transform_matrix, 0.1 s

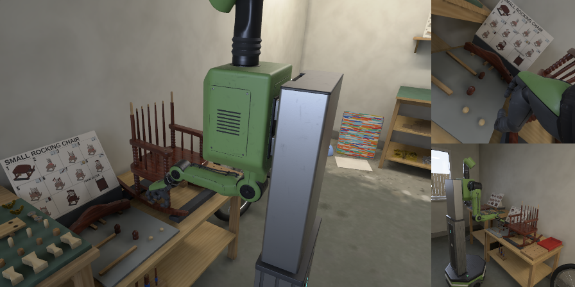R 462 -171 113, 4 -2 -100, 100 -2 4, 17, tips 17 24 107, 17 69 108, 6 43 74, -10 40 66. Base. Camera -200 646 838, 41 -82 -39, -89 -45 3
matrix: 0.017 0.999 0.036 0.462 1.000 -0.016 -0.017 -0.171 -0.017 0.036 -0.999 0.113; gripper: 0.017; thumb: 0.017 0.024 0.107; index: 0.017 0.069 0.108; middle: 0.006 0.043 0.074; ring: -0.010 0.040 0.066
base: 0.000 0.000 0.000

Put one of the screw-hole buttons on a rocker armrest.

matrix: 0.042 0.999 0.012 0.458 0.999 -0.042 -0.006 -0.174 -0.006 0.012 -1.000 0.061; index: 0.017 0.070 0.107
base: 0.000 0.000 -0.001
